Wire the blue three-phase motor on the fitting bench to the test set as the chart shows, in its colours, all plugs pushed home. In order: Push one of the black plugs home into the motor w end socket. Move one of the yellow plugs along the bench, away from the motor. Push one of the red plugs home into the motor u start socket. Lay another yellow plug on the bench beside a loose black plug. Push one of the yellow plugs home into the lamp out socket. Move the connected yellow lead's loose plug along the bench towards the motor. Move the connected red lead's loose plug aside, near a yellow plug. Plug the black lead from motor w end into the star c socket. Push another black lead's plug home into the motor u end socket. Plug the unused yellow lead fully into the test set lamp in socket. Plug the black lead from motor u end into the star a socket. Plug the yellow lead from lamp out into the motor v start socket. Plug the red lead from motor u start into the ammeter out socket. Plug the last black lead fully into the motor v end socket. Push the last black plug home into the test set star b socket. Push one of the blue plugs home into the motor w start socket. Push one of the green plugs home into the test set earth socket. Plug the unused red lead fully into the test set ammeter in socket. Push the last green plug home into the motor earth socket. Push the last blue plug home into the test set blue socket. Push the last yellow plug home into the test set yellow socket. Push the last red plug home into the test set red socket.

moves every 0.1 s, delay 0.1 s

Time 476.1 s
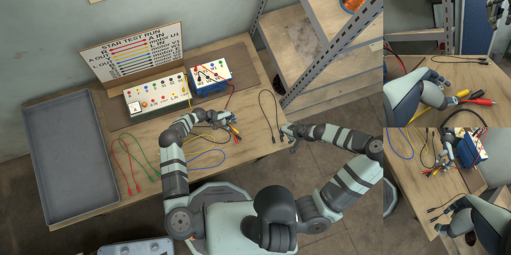C577 R603825313517594472446533578017t513519604i512560605m506536562r492534555e636712279 L547854336553571453433500426017t513481604i513440605m505463562r492466556e480772299

L508499492500499500500
L510501491
L510504491
L506508493500499500500
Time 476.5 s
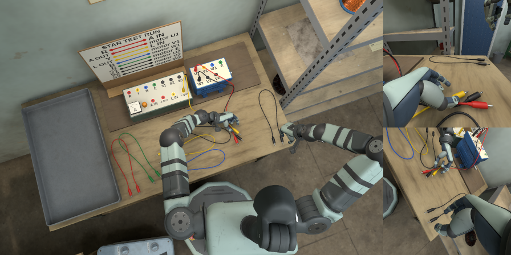C577 R603825313517594472446533578017t513519604i512560605m506536562r492534555e636712279 L550855333553571453434500425017t513481604i513440605m505463562r492466556e481771299

L503509497
L502506501
L503502504
L504499505
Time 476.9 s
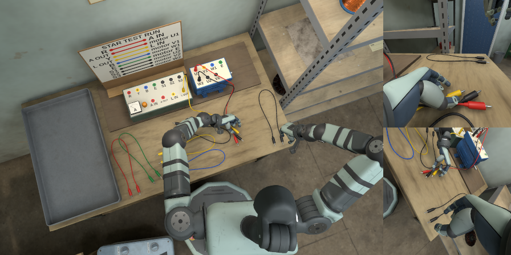C577 R603825313517594472446533578017t513519604i512560605m506536562r492534555e636712279 L552858332553571454435500424017t513481604i513440605m505463562r492466556e483774299

L505499505
L505499504
L504498503
L500493501
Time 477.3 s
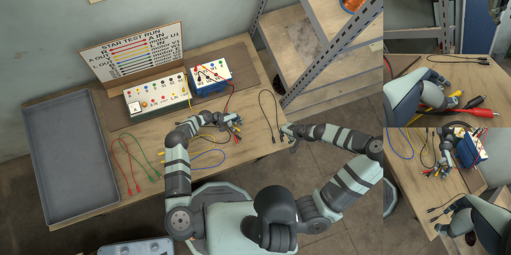C577 R603825313517594472446533578017t513519604i512560605m506536562r492534555e636712279 L555858335553571453434500424017t513481604i513440605m505463562r492466556e485776299

L496489498
L487489500
L481491503
L485494503
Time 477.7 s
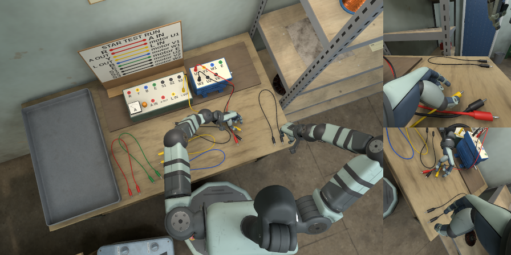C577 R603825313517594472446533578017t513519604i512560605m506536562r492534555e636712279 L553855335553571454435500424017t513481604i513440605m505463562r492466556e483773299

hold
hold
hold
hold
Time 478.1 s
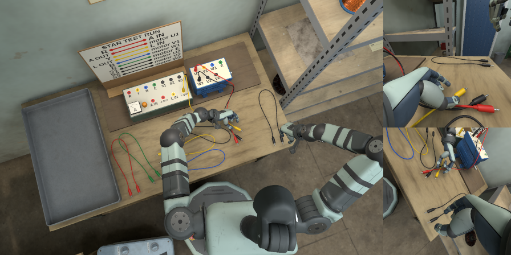C577 R603825313517594472446533578017t513519604i512560605m506536562r492534555e636712279 L549854337553571454435500424017t513481604i513440605m505463562r492466556e481772299

hold
L502503495500494500500t500499500
L505506491500487500500i500501500
L504508491500485500500t500496500i500503500m500500499r500500499
